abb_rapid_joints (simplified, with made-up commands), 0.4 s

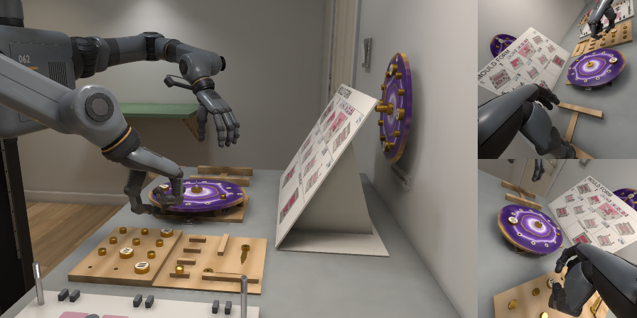R joints 98 97 -122 131 72 -22 20, 505 -247 44, 1 -1 -100, 77 64 0, 8, tips 17 29 107, 25 63 109, 6 44 75, -13 40 66. L joints 67 87 -70 115 -89 43 -173, 507 156 101, -1 0 -100, -80 60 0, 82, tips 17 3 124, 28 -96 124, 6 -96 125, -17 -96 121. Torso joints 626. Base. Camera 765 -876 313, -17 95 -25, 98 18 0
T_ROB_R: MoveAbsJ [98.1,96.8,-121.8,130.6,72.4,-21.7,19.8], v10, fine, tool0;
T_ROB_R: g_MoveTo 8.2;
T_ROB_R: Set_thumb [17.0,28.9,107.4];
T_ROB_R: Set_index [25.4,63.3,108.8];
T_ROB_R: Set_middle [5.6,43.9,74.9];
T_ROB_R: Set_ring [-13.1,40.3,66.4];
T_ROB_L: MoveAbsJ [66.6,87.2,-69.9,114.7,-89.3,43.1,-172.8], v10, fine, tool0;
T_ROB_L: g_MoveTo 82.1;
T_ROB_L: Set_thumb [17.1,2.9,123.6];
T_ROB_L: Set_index [28.1,-95.7,124.5];
T_ROB_L: Set_middle [5.6,-95.7,124.7];
T_ROB_L: Set_ring [-17.0,-96.1,121.0];
Set_torso [625.8];
Set_base [0.0,0.0,0.0];

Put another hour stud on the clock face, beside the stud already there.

T_ROB_R: MoveAbsJ [96.0,111.2,-124.0,132.6,90.8,-22.7,-9.0], v300, fine, tool0;
T_ROB_R: Set_thumb [16.9,28.2,107.4];
T_ROB_R: Set_index [25.0,63.1,108.7];
T_ROB_R: Set_middle [5.6,44.0,75.1];
T_ROB_R: Set_ring [-13.2,40.3,66.6];
T_ROB_L: MoveAbsJ [66.6,87.1,-69.9,114.6,-89.3,43.1,-172.9], v10, fine, tool0;
T_ROB_L: Set_thumb [17.0,2.1,123.8];
T_ROB_L: Set_index [28.0,-95.9,124.5];
T_ROB_L: Set_middle [5.6,-95.9,124.7];
T_ROB_L: Set_ring [-17.1,-95.9,121.0];
